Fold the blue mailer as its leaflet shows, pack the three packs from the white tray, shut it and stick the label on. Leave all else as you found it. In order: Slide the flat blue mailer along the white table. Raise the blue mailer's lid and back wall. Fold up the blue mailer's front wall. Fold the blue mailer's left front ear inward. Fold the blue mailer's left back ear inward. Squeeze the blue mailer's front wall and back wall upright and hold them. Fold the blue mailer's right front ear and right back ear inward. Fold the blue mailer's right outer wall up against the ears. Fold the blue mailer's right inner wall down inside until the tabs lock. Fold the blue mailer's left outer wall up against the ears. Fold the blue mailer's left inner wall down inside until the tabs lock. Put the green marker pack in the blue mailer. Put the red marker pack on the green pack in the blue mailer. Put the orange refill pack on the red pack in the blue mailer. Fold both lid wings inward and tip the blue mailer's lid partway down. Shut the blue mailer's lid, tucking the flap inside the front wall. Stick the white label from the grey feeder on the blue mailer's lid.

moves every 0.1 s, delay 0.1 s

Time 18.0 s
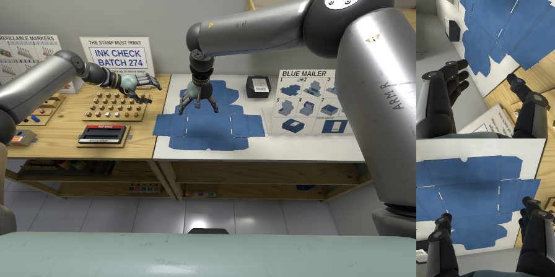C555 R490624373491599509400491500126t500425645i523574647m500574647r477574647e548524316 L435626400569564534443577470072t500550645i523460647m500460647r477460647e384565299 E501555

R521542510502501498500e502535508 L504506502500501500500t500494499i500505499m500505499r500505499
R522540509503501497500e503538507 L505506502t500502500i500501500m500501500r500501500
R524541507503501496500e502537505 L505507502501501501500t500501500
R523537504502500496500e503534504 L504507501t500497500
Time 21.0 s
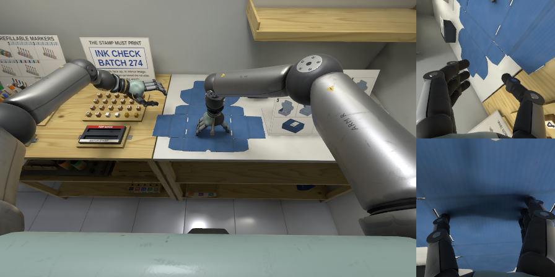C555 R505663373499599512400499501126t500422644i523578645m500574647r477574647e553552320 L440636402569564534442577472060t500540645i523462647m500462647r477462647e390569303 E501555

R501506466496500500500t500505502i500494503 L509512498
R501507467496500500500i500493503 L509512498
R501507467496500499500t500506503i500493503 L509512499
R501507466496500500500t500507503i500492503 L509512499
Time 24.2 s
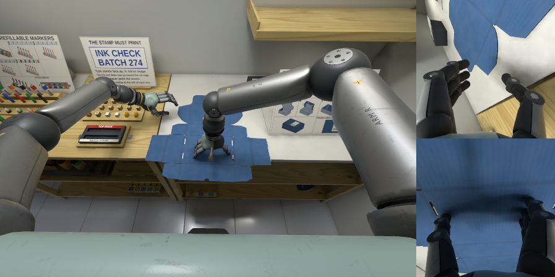C555 R504662342500600506400500503126t500423644i523576645m500574647r477574646e564550321 L450652402568565534442576471060t500540645i523462647m500462647r477462647e396578305 E501555

R500506485i500496502
L501499499
Rt500503501
Ri500496501m500500499
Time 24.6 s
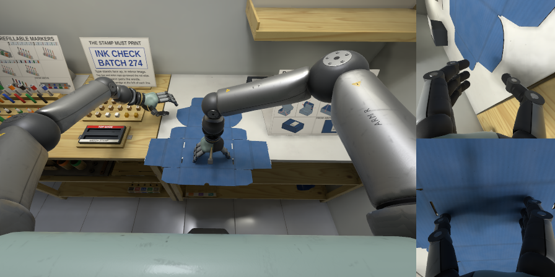C555 R504663338500600501400499502126t500423644i523575646m500574647r477574646e564551321 L449652402568565534442576471060t500540645i523462647m500462647r477462647e396578305 E501555

R502506494500499499500
R502506493505500499500 L502502499
R502506491510500499500t500504502 L503504499500501500500
R502507491513499499500i500495502 L504505499
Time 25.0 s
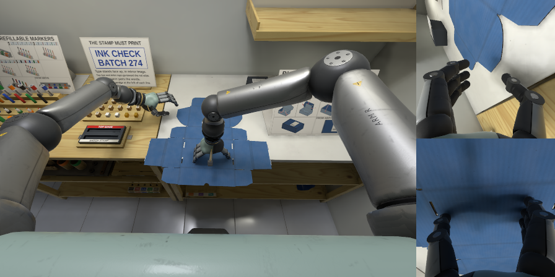C555 R504663338500600507400500502126t500423644i523576646m500574646r477574646e564551321 L450653402568565534442576471060t500540645i523462647m500462647r477462647e397578305 E501555

R502507492513499499500t500505502m500500501 L505505500500501500500
R502507493508500499500i500494502 L516504499
L527500499
Ri500493503m500499501 L533499498
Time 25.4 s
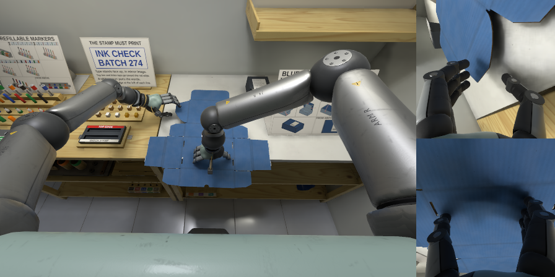C555 R504663337500597523400500502126t500423644i523576646m500575646r477574646e564551321 L455655403569564533442577472060t500540645i523462647m500462647r477462647e400579307 E501555

Rr500499500 L533498498
Rt500506503 L533498497
R502507497498499499500i500492504 L530497499e511500505
R502507500494499499500r500499501 L519495504
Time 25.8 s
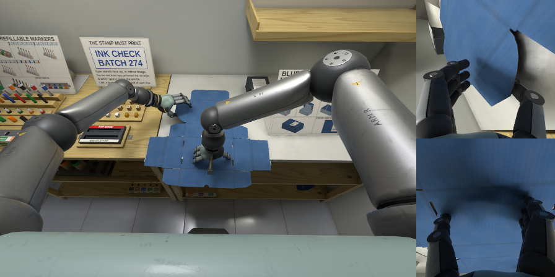C555 R503663337500597522400500502126t500423644i523576646m500575647r477574646e564551321 L469654402569565533442576472060t500540645i523462647m500462647r477462647e403581307 E501555

R502507503489500500500i500492503 L507493510500500501500
R502507506486500500500 L503491513
R502507509487499499500t500507502m500499500 L503491513501500502500
R502507518491499499500t500507503m500499500e487504501 L502491514
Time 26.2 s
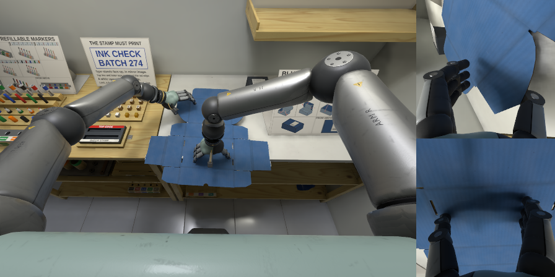C555 R503663339499600507400499503126t500423645i523573647m500574647r477574647e564551321 L472652407568565533441576472060t500540645i523462647m500462647r477462647e408579311 E501555

R502508526495499499500e485504501 L501490512501501502500
R502508520e489505500 L501484501509506503500e490494499
L500478489517511503500
R502508502t500507502i500495501 L499474481521514503500t500498500
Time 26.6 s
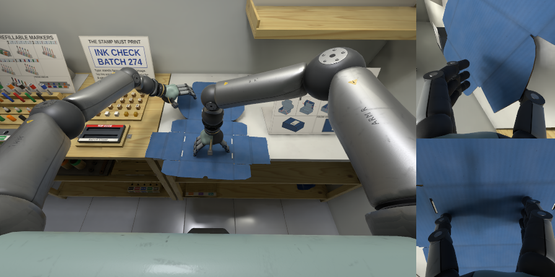C555 R503661346499600500400499502126t500424645i523573647m500575646r477574647e561550321 L472646410568565535438576479060t500540645i523462647m500462647r477462647e410575313 E501555

Rm500498500 L500478477521514504500
L501478478521514504500
R502509499i500495502m500498501 L501480477522514505500
Rt500507503 L500483476522513506500
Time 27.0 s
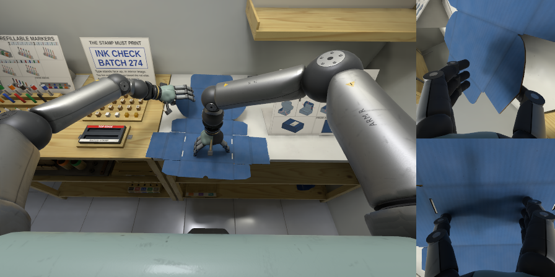C555 R504663346500600500400500502126t500424644i523573646m500575646r477574647e561551321 L472637401572557539434573517060t500540645i523462647m500462647r477462647e393575304 E501555

Ri500496502 L500486475521513506500
R502509499m500497501r500498500 L500488473521513507500
Rm500497501 L500490473521512507500t500497500
R502510499 L499490470521512507500
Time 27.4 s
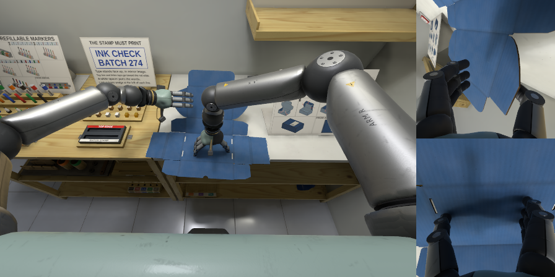C555 R504663347499600500400499502126t500424644i523573647m500574646r477574646e561551321 L472630389576550543435551556060t500541645i523462647m500462647r477462647e382573296 E501555

L499492470520511507500
Rt500508504 L500495481513507505500
Rm500497502 L501498494
Ri500497502 L502500500500501500500
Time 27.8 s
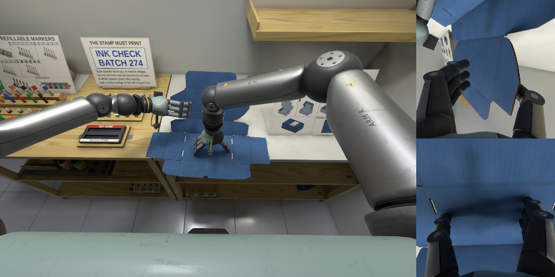C555 R504663347499600500400499502126t500424645i523573647m500574646r477574646e561551322 L471627380577545544440530574060t500540645i523462647m500462647r477462647e374572288 E501555

Lt500496500
Rt500508503
R502510499501500500500r500498501 L501499497501501501500t500498500i500502500m500502500r500502500
R502509498506500500500i500497501 L501497486507504503500t500499500i500505500m500505500r500505500e493496492
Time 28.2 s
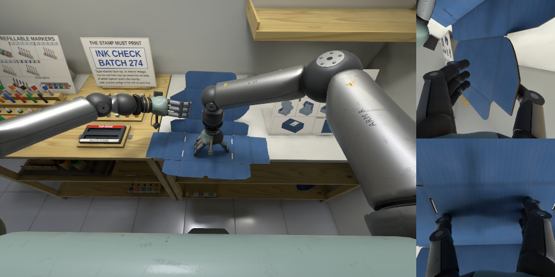C555 R504662347500600500400500502126t500424645i523573647m500574647r477574646e561551322 L471627380578545544440530574060t500540645i523462647m500462647r477462647e374572288 E501555

R502508498512500501500 L501495474514507505500t500501500i500509500m500509500r500509500e487493485
R502507497514500502500i500497501m500496501r500500501 L499496468517508506500i500511500m500511500r500511500
R502507497514500501500m500498500r500501500 L498498467517507506500t500498500i500500499m500500499r500500499
R502507498514500502500m500501499 L497501468518506506500t500489499i500501499m500501499r500501499
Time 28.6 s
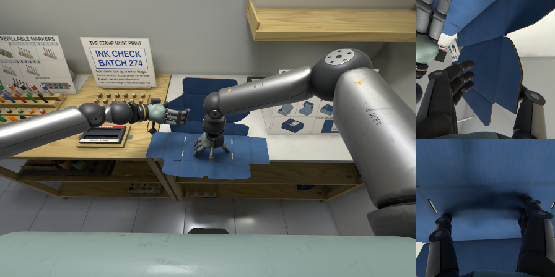C555 R504662346498599514400498502126t500424645i523574647m500572648r477573647e564550321 L471626370579543545446513583054t500542645i523470647m500470647r477470647e369570282 E501555

R502508498514500502500t500507502 L496503468519504506500t500476495i500506498m500506498r500506498
R502508498514500502500m500503499 L495506468519503506500t500465489i500514496m500514496r500514496
R502508498514500503500i500496501 L495509468520503506500t500469489i500514496m500514496r500514496
R502508498514499503500e500507500 L496512470519502505500t500473489i500517496m500517496r500517496
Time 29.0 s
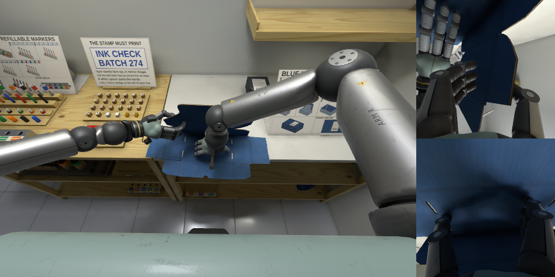C555 R504662346496594533400496501126t500425645i523575646m500573647r477573647e566550321 L469627356578536551452484586031t500525642i523476645m500476645r477476645e363570271 E501555

R502508499514499503500 L497513471519501505500t500483493i500514497m500514497r500514497
R502509498514500503500 L497515472519500505500t500515508i500492504m500492504r500494504
R503509498513500503500 L497515474517500505500t500521510r500492504
R503508499508500503500i500494503 L498510483510500503500t500524509m500486504r500490503
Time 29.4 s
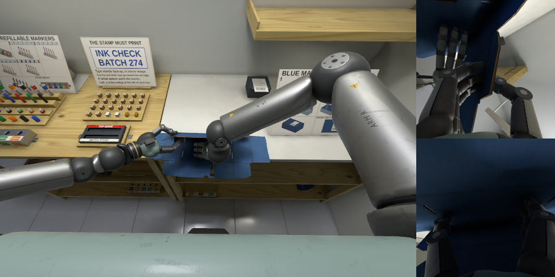C555 R504661345494584555400493499126t500424645i523575646m500574647r477574647e565552322 L467633342576525559456453576010t500513640i523486644m500486644r477482645e361572263 E501555

L500504495t500518505m500494502r500496501
Lm500498501r500500499
Ri500493503 L502501501500500500500t500505501
Rt500507503 Lt500501500m500501500
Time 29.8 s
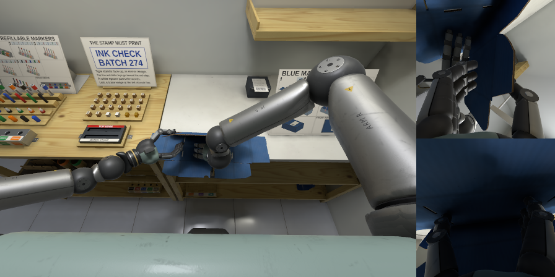C555 R504661345494581558400493499126t500425645i523576646m500574647r477574647e564554322 L466634340576523561457447574040t500534647i523477646m500476647r477476647e361574261 E501555

Ri500492503 Lt500497499
Lt500494499
R502509501i500492503 Lt500493498
Ri500491503 Lt500492498
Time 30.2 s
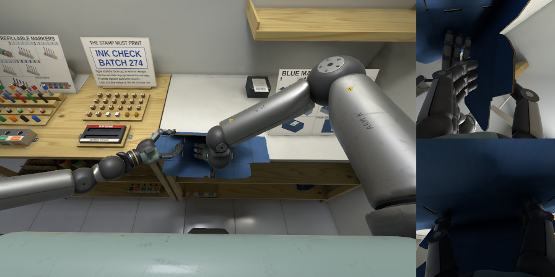C555 R504661345493581558400493499126t500425645i523576646m500574647r477574647e564554322 L467635340576523561457447573038t500533647i523477646m500477647r477477646e361574261 E501555

L501501501t500492498
Lt500492498
Ri500491503 Lt500493499
Lt500494499
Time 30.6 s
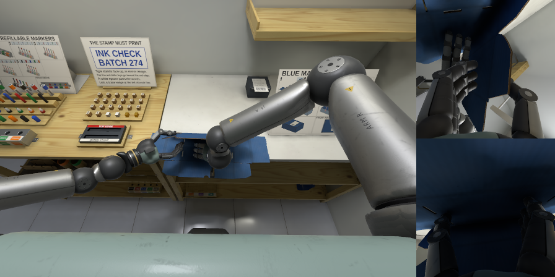C555 R504661345493581558400493499126t500424645i523575646m500574647r477574647e564554322 L467635340576523561457447573031t500526645i523477646m500477647r477477646e361575262 E501555

Ri500490503 L502500500
hold
Ri500490504
R502509501497500501500 L502495509495500499500t500501499i500497500m500497499r500497500e501493507
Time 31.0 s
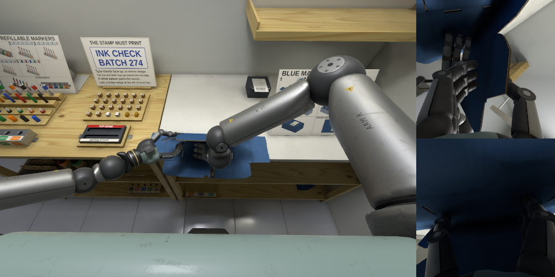C555 R504661345493581558400493499126t500424645i523575646m500574647r477574647e564554322 L467635340576523561457447573028t500523645i523477646m500477647r477477646e361575262 E501555

R502508503491500500500i500489504 L503484526484500496500t500506500i500494501m500494500r500494501e501486513
R502508503485500499500 L504476540476500493500t500509500i500493500m500493500r500493500
R502509503483500499500 L504476545474499493500t500510500r500495500
R502509503483500499500 L504479547473497493500t500508500i500497500
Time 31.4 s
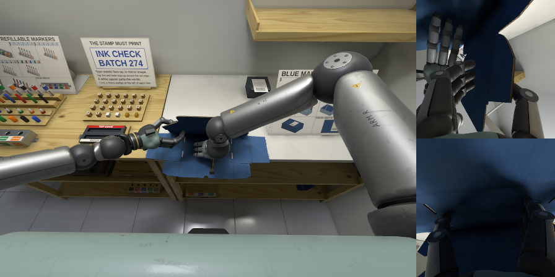C555 R504661346495589545400494500126t500424645i523575646m500574647r477574647e566552322 L468629352578532554454471584039t500529645i523472647m500472647r477471647e361571266 E501555

R502509502484500499500i500488504e499499501 L505484548473496493500t500506500
R502509502485500499500t500508504 L505491547475495492500t500501500
R502509502484500498500 L505497549475493492500t500499500e524500537
R502509501484500498500 L505503549476492492500t500498500e529501539
